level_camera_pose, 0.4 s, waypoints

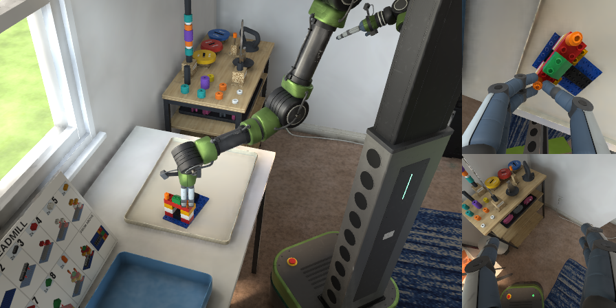R 552 804 1820, -33 69 65, 89 0 45, 126, tips 0 -75 146, 12 74 147, -12 74 147. L -104 1057 1050, -2 100 -8, -6 8 100, 4, tips 0 12 145, 12 -10 146, -12 -8 146. Base. Camera 1166, 2 63 78, 100 -4 0
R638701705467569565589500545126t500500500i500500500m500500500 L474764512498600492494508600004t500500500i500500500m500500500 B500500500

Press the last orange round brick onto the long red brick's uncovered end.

L474764513498600492493507600000t500493497i500507497m500504499
